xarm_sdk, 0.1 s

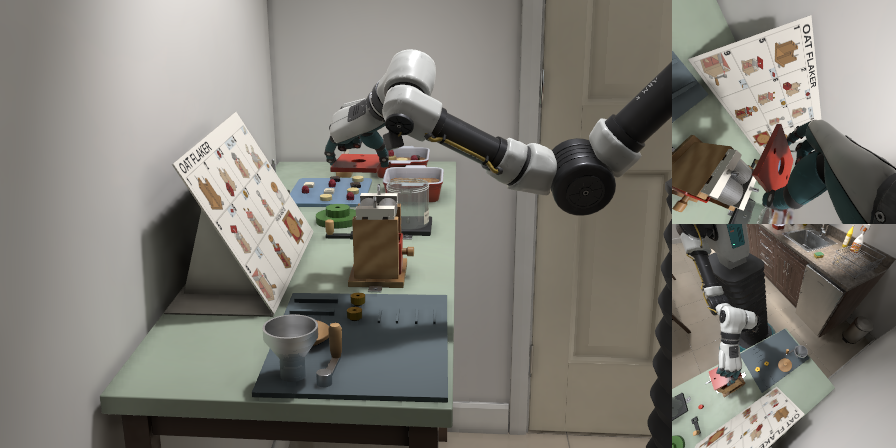R 522 -481 228, -19 -60 -78, 95 -31 1, 51, tips 16 2 125, 16 90 126, 7 45 63, -10 42 56, -22 42 51. Base. Camera 728 986 609, -10 -94 -32, -99 12 -4
arm.set_servo_cartesian([522.1, -481.0, 228.4, 179.3, 39.0, 71.5])
arm.set_gripper_position(451)
arm.move_thumb(15.6, 1.6, 125.0)
arm.move_index(15.8, 90.4, 125.7)
arm.move_middle(6.6, 44.7, 62.9)
arm.move_ring(-10.1, 42.5, 55.9)
arm.move_little(-21.9, 42.1, 50.9)
base.move(0.0, 0.0, 0.0)

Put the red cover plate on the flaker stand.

arm.set_servo_cartesian([493.7, -498.2, 199.4, 180.2, 39.6, 74.6])
arm.set_gripper_position(315)
arm.move_thumb(16.0, 24.0, 125.0)
arm.move_index(16.8, 69.5, 125.3)
arm.move_ring(-10.3, 42.7, 55.6)
arm.move_little(-21.2, 41.3, 51.5)
base.move(0.0, -0.1, 0.0)
